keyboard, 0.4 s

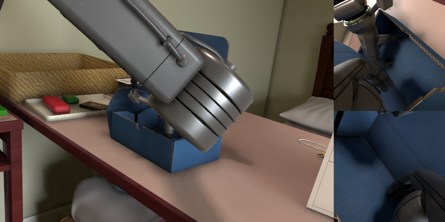R 48 310 780, 0 100 1, 49 -1 87, 66, tips 13 0 105, 18 77 105, 3 81 105, -11 79 102, -23 80 90. L -35 206 872, 2 88 48, -72 -32 62, 54, tips 13 -1 103, 18 -67 105, 4 -67 105, -11 -69 103, -23 -70 92. Base. Camera 1124, 3 27 96, 100 -10 0

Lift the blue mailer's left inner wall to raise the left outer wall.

R> x30 thumb 1 15 -1 index -1 -7 0 middle 0 -6 0 L> a3 r11 w4 k2 l2 x6 thumb -1 -7 1
